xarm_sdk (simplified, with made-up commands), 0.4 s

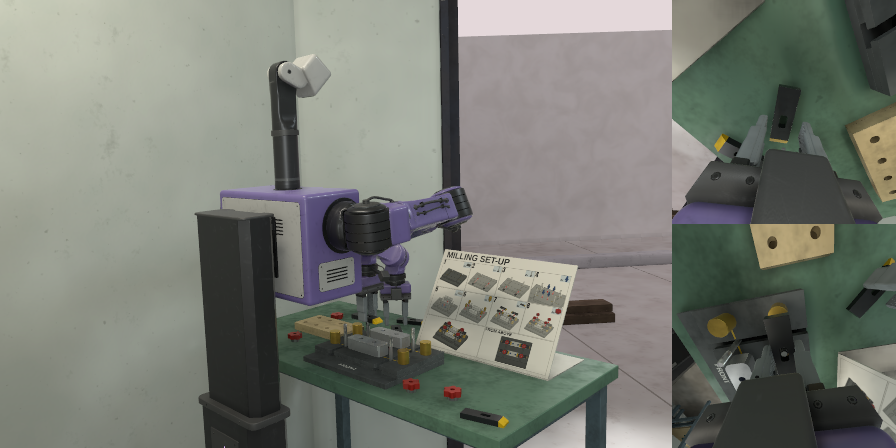R 373 66 101, 0 0 -100, 100 0 0, 30. L 546 113 37, 0 1 -100, -74 67 0, 46. Base. Camera -893 -1189 613, 67 73 -13, 73 -68 -4
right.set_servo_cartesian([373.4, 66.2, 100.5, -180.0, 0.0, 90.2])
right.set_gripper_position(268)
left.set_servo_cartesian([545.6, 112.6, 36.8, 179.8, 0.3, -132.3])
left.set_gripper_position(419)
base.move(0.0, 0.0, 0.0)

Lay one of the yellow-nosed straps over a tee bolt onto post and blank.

right.set_servo_cartesian([373.9, 66.5, 80.8, -180.0, 0.0, 90.2])
right.set_gripper_position(0)
left.set_servo_cartesian([545.5, 111.7, 19.1, 179.8, 0.3, -132.8])
base.move(0.2, 0.0, 0.0)
